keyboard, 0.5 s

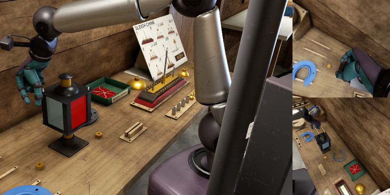R -284 427 752, 15 97 -21, -76 25 59, 23, tips 15 20 124, 15 73 125, 7 43 75, -10 40 66, -21 39 60. Camera 665, 4 46 89, 100 -8 0

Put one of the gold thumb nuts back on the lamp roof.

> d1 f115 s1 i8 q2 j5
